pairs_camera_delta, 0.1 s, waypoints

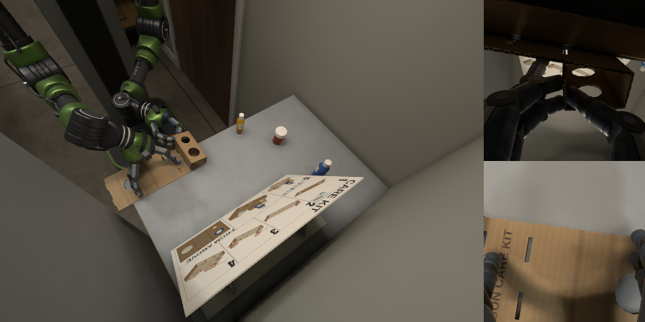R -259 45 712, 28 74 61, -66 61 -44, 126, tips 0 -75 145, 12 74 147, -12 74 146. L -224 -71 755, 58 70 -40, 80 -43 41, 0, tips 0 8 143, 12 -7 146, -12 -4 145. Base. Camera 687, 9 -47 -88

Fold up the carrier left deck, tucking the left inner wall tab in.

R: position x=-1 y=+2 z=+5 rotation rx=+0.2 ry=-0.8 rz=-0.5 grip=-9 thumb thumb_x=+0 thumb_y=+3 thumb_z=+1 index index_x=+0 index_y=+0 index_z=+0 middle middle_x=+0 middle_y=-5 middle_z=+3 | L: position x=-4 y=+5 z=+3 rotation rx=+3.3 ry=+4.3 rz=-2.0 thumb thumb_x=+0 thumb_y=-27 thumb_z=-18 index index_x=+0 index_y=+26 index_z=-15 middle middle_x=+0 middle_y=+20 middle_z=-12 | base forward=+0 left=+0 turn_left=+0.0
